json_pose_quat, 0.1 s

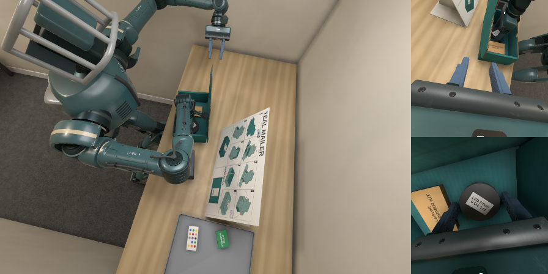R 372 6 799, 13 0 -99, 0 -100 0, 83. L 466 276 995, -3 -76 -65, -100 2 1, 40. Base. Camera 426 -426 1655, 2 40 -92, 100 5 4
{"right": {"position": [0.372, 0.006, 0.799], "rotation": [0.001, -0.998, -0.002, -0.065], "gripper": 0.083}, "left": {"position": [0.466, 0.276, 0.995], "rotation": [0.301, 0.637, -0.649, 0.287], "gripper": 0.040}, "base": [0.000, 0.000, 0.000]}

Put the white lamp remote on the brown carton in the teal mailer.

{"right": {"position": [0.372, 0.005, 0.835]}}
